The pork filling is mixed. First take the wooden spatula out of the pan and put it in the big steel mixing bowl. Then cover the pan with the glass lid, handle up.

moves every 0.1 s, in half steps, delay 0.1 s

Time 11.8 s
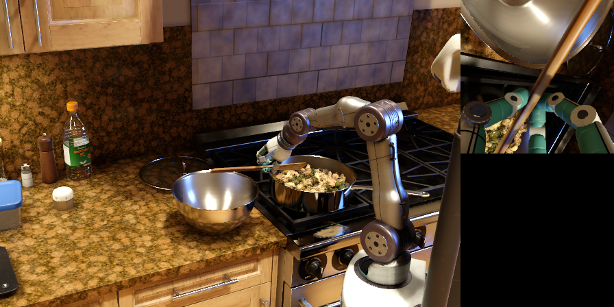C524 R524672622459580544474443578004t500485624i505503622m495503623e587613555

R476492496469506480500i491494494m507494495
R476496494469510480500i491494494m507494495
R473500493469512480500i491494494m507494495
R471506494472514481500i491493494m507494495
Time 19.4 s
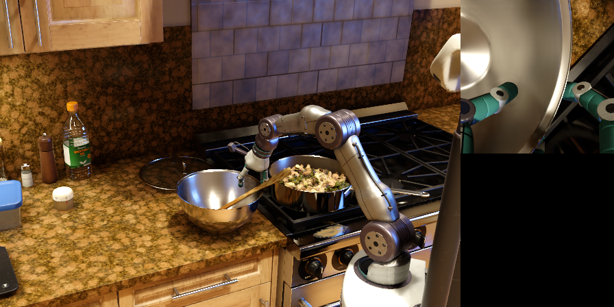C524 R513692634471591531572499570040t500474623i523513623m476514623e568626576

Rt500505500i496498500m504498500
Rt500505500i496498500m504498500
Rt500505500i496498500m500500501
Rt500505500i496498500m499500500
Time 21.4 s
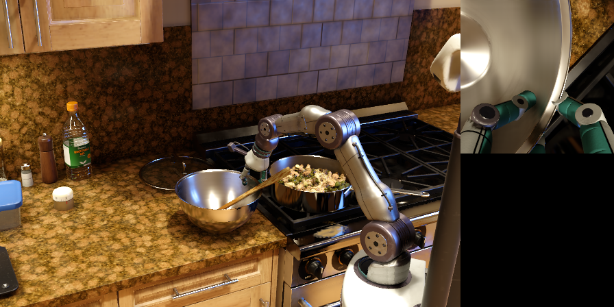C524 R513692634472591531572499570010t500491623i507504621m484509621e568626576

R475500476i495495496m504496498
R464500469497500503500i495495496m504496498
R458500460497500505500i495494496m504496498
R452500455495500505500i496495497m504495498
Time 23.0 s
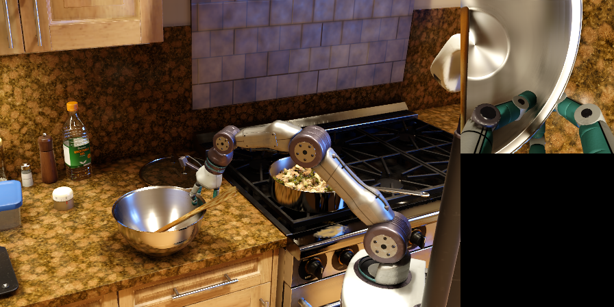C524 R475692599462591517571516569009t500492623i506503621m484509621e550634566

R480500481
R491500490
R499500496501500502500
hold
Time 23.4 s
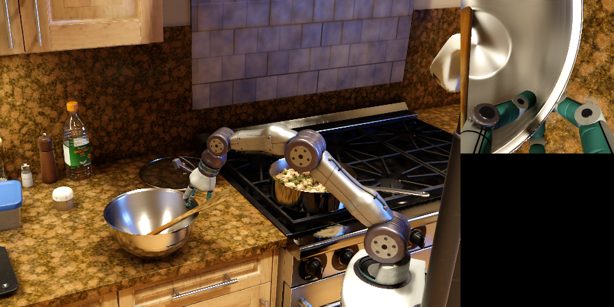C524 R472692596462591516571518568008t500491623i505503620m485509621e547636565

hold
hold
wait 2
R503496503t500507496i497498498m504498499
Rt500494499i508504501m497502501
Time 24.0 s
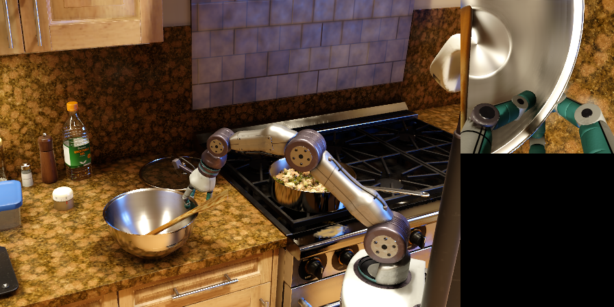C524 R472692595461591516571518568008t500491623i505503620m485509621e547636564

R503496503t500483500i519511503m490506502
R502496501t500479500i521512503m488507502
R502496501t500482500i517510502m489506502
R502496501
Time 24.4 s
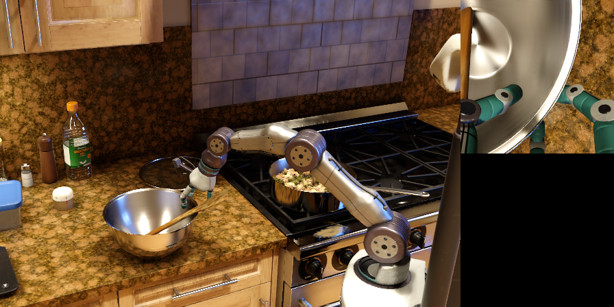C524 R472692596461591516571518568038t500474623i522512623m476514623e547636565

R502494501i504502500
R505492503t500499500m499500500
R505482505
R508468506500502500500
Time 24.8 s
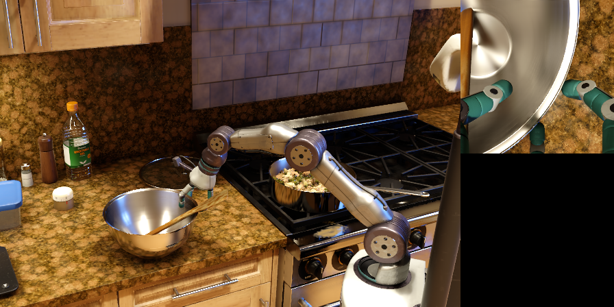C524 R472690596461591516571518568050t500468623i527516623m472516623e547636565

R511446509
R516428512
R524426510507492502500
R528436505513480503500
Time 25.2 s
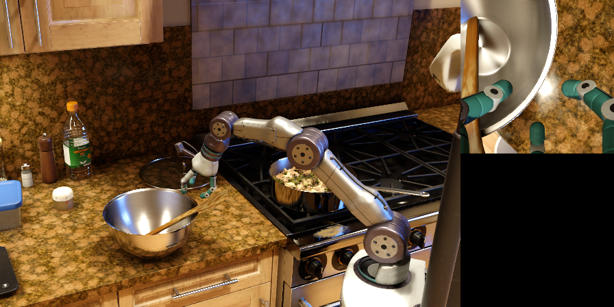C524 R474679597461591517571518568050t500468623i527516623m473516623e548635565

R530456496517472501500
R529476492519468501500
R528486490519468503500
R526486489519468503500
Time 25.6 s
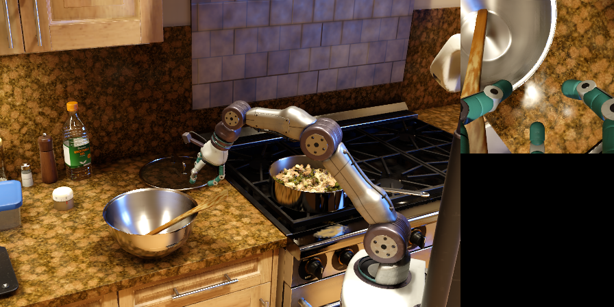C524 R479671597456588520556509583050t500468623i527516623m473516623e556628562

R526486489521468502500
R526486489521468502500
R526488491521468500500
R526488491523470500500
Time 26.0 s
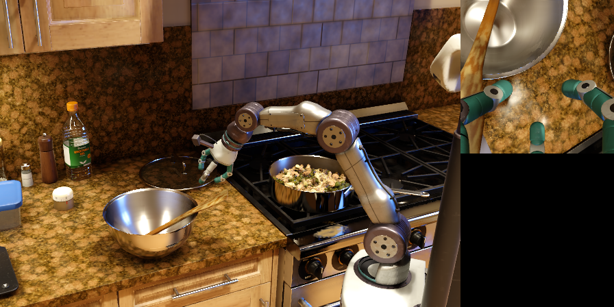C524 R484668594450583523535496593050t500468623i527516623m473516623e564621558

R526486491523470502500
R526486489523470502500
R526488489525470499500
R524488491525470499500
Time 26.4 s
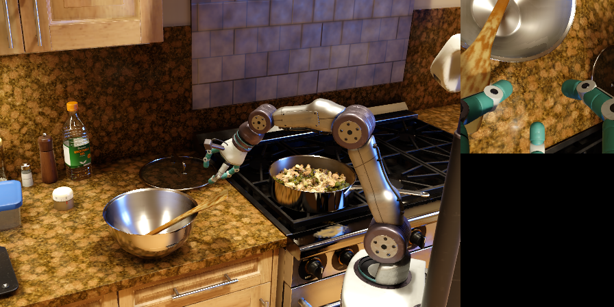C524 R489665592444579525515479597050t500468623i527516623m473516623e573616555

R524488491525472499500
R526486489525472499500
R526486489525472499500
R524488491527472499500
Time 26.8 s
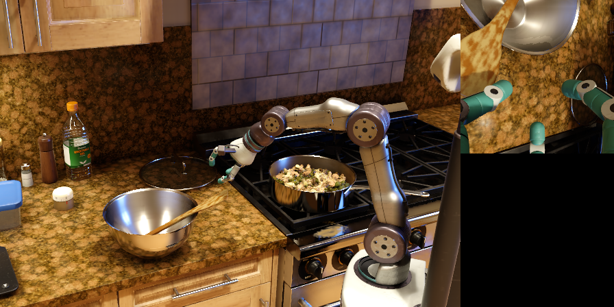C524 R494662589439574527495461592050t500468623i527516623m473516623e580613551

R524488491527474499500
R524488491527474499500
R524490489527474499500
R521494488529474498500
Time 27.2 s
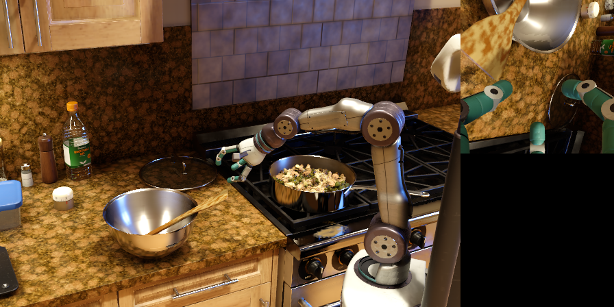C524 R499660587434569530478444580050t500468623i527516623m473516623e588612548

R517500487529474498500
R515504486529474498500
R512508482529474498500
R509510481529474498500
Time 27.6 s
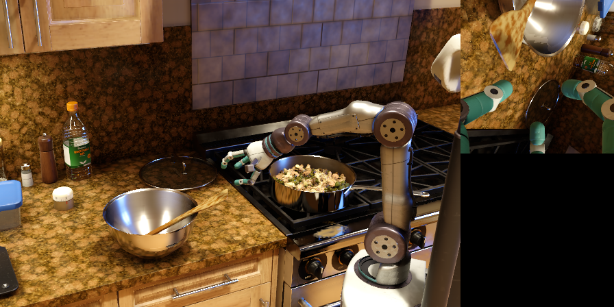C524 R502660584429563531464430561050t500468623i527516623m473516623e594611545

R507514481529474498500
R510514483529476498500
R510512483529476498500
R509510481529476498500
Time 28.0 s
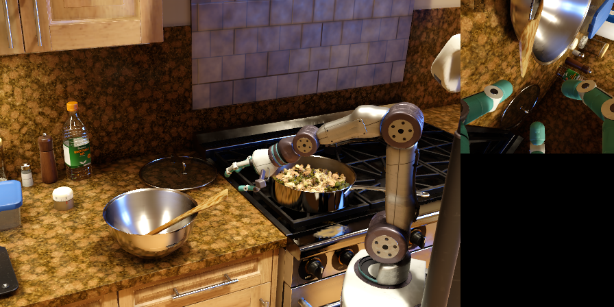C524 R504662579424558530454420538050t500468623i527516623m473516623e597611543

R509512481529476498500
R508514483529478500500
R508512485527480501500
R506510486523482500500
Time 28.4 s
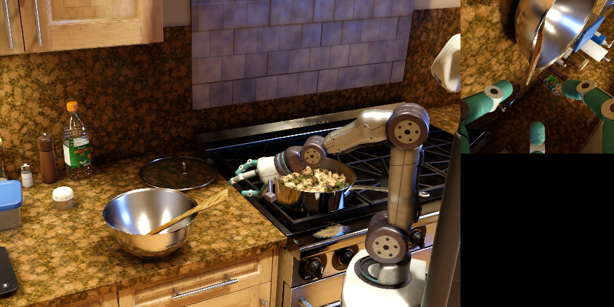C524 R506664575419552529449415512050t500468623i527516623m473516623e600611542

R505506488518486499500
R504506493514490498500
R503504497508494500500
hold
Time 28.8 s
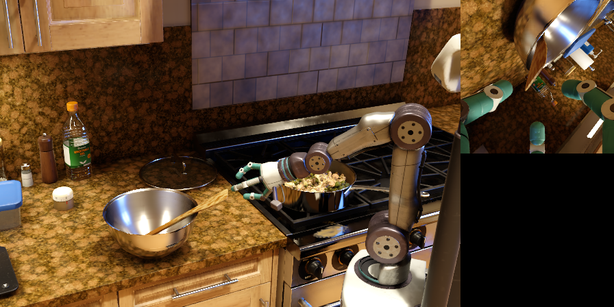C524 R507666573417549528448414496050t500468623i527516623m473516623e602611542

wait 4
R499500504
hold
hold
hold
R485508504t500504500i495497500m504497500
R466518505498498499500
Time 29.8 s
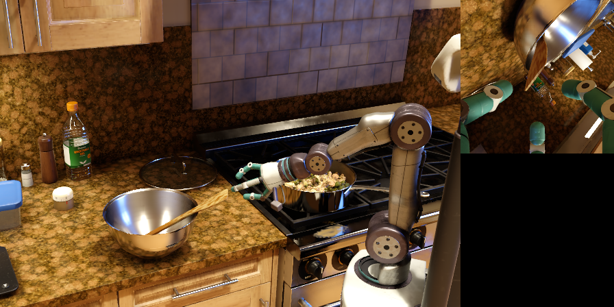C524 R507666573417548528449414495050t500468623i527516623m473516623e602611542

R452528507t500504500
R448532508498498499500t500504500i497498500m504498500
R451534510t500502500i496498499m504498499
R457532510t500506498i492495497m508495497
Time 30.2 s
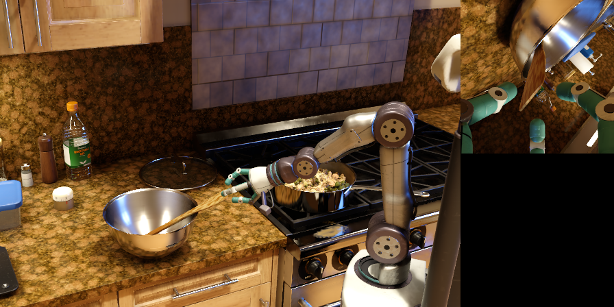C524 R498671574417550526448415496040t500473623i523513623m477513623e591611545

R467528509t500501500i498499499m502499499
R477522506t500504499i495497498m505497498
R488512503t500499502i504502502m497502502
R497504503500500500500t500499501
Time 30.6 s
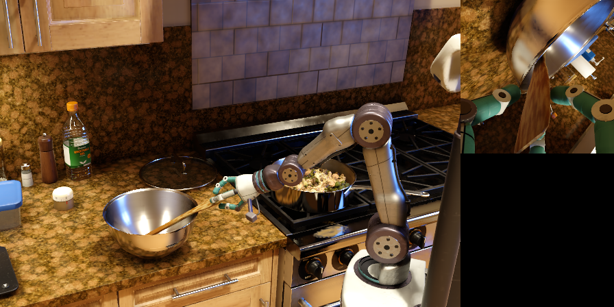C524 R490677575417550525448415496030t500476622i518510622m482511621e581613548

hold
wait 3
R502498501
hold
hold
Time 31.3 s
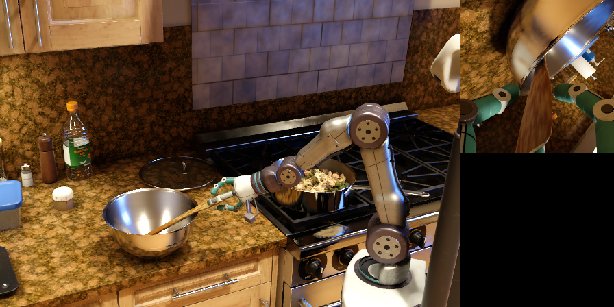C524 R490677575417550525448415496035t500475623i521512623m479512623e580613548

hold
Rt500505500i495497500m505497500
hold
Rt500505500
Rt500505500i495497500m505497500
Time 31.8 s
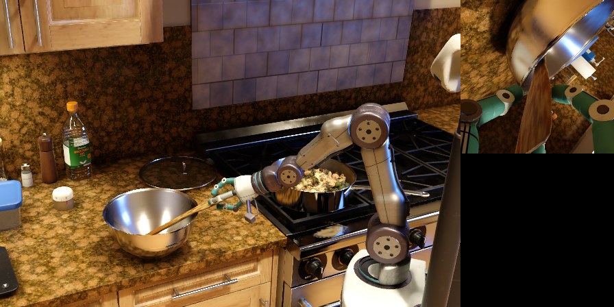C524 R490677575417550525448415496027t500479623i518510624m483510623e580613548

Rt500505500i495497500m505497500
Rt500505500i495497500m505497500
Rt500505500i495497500m505497500
Rt500505500i495497500m505497500
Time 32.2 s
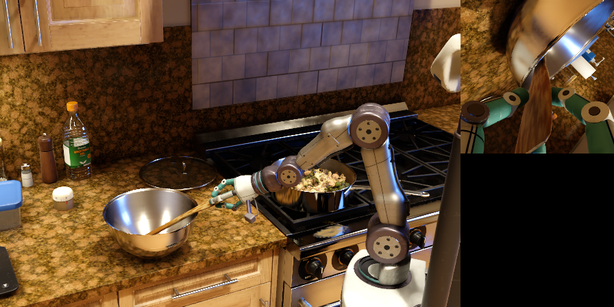C524 R490677575417550525448415496016t500485623i513507624m487507624e580613548

Rt500505500i495497500m505497500
Rt500505500i494497499m506497499
Rt500505500i494497499m506497499
Rt500500499i494497499m501499499
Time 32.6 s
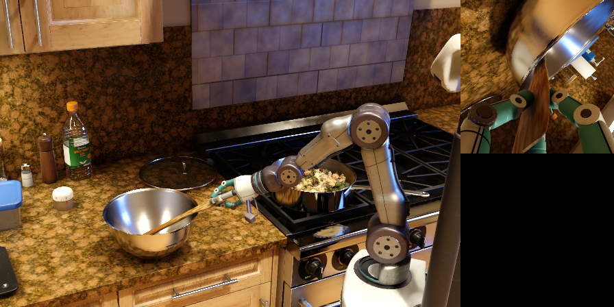C524 R490677575417550525448415496006t500489624i508505624m492505624e580613548

Rt500504498i496498498m504498498
Rt500506497i495497497m505497497
hold
Rm504497498
R501498512502502499500
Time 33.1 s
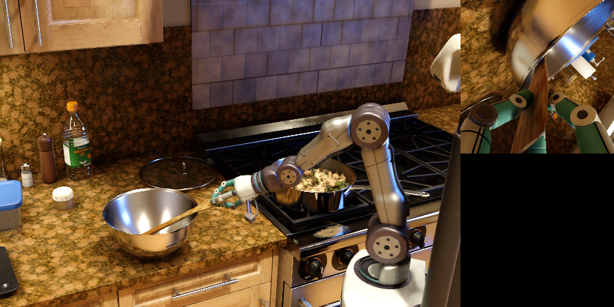C524 R490677575417550525448415496003t500490624i506504624m494504623e580613548

R501498527504504501500
R503498539509504502500
R503498547511504503500
R500498550511506503500
